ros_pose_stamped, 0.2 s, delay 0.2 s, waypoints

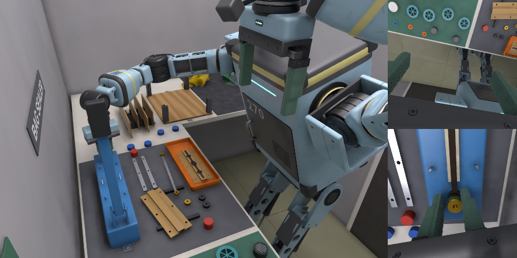R 590 -238 928, 0 -1 -100, 98 18 0, 23. L 335 291 1344, 0 0 -100, 0 -100 0, 110. Base. Camera 592 634 1529, -31 -79 -53, -93 37 -1
right_pose: {position: {x: 0.5904, y: -0.2378, z: 0.9282}, orientation: {x: 0.639, y: 0.769, z: -0.001, w: 0.004}}
right_gripper: {position: 0.0233}
left_pose: {position: {x: 0.3346, y: 0.2907, z: 1.3437}, orientation: {x: 1.000, y: 0.000, z: 0.000, w: 0.000}}
left_gripper: {position: 0.1100}
base: {forward: 0.0000, left: 0.0000, turn_left: 0.000}

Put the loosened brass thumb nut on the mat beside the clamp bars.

right_pose: {position: {x: 0.5942, y: -0.2454, z: 0.9288}, orientation: {x: 0.639, y: 0.769, z: 0.000, w: 0.003}}
left_pose: {position: {x: 0.3348, y: 0.2893, z: 1.3439}, orientation: {x: 1.000, y: 0.000, z: 0.000, w: 0.000}}
base: {forward: -0.0003, left: 0.0005, turn_left: 0.000}
